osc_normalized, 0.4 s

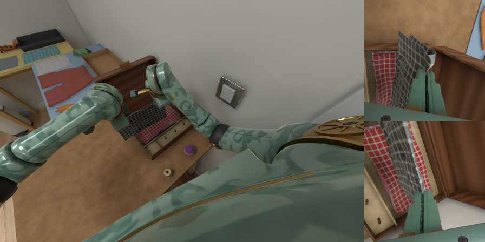R 516 -102 206, 44 8 -89, 88 15 45, 2. L 486 63 206, 44 7 -89, 88 14 45, 2. Base. Camera 113 -33 619, 51 -25 -82, -45 -89 0

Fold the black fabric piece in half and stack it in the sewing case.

[0.244, -0.173, -0.006, 0.006, -0.033, 0.075, 1.00, 0.198, -0.178, 0.002, 0.017, -0.041, 0.090, 1.00, 0.000, 0.000, 0.000]
